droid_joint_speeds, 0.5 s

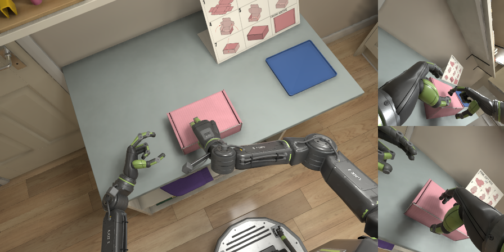R joints 60 5 -69 93 10 -92 69, 549 57 953, 23 -1 -97, 97 -1 23, 71, tips 15 3 125, 24 92 125, 7 87 127, -10 40 66, -21 39 60. L joints 36 52 -47 79 -9 37 151, 564 208 1006, 4 -100 -3, -99 -4 -15, 62, tips 15 -8 124, 23 -85 125, 6 -86 125, -10 -40 66, -22 -39 60. Torso joints 440. Base. Camera 227 152 1867, 38 -8 -92, -40 -91 -9

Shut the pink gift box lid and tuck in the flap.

[-0.04, 0.59, -0.02, 0.78, -0.20, -0.07, 0.07, 0.09, 0.000, 0.000, 0.000, 0.000, 0.000, 0.000, -0.003, 0.007, -0.003, 0.000, 0.000, 0.000, 0.000, 0.000, 0.000, 0.00, 0.00, 0.00, -0.01, 0.00, 0.01, 0.00, 0.34, 0.000, 0.000, 0.000, 0.000, 0.000, 0.000, 0.000, 0.000, 0.000, 0.000, 0.000, 0.000, 0.000, 0.000, 0.000, 0.000, 0.000, 0.000, 0.000]
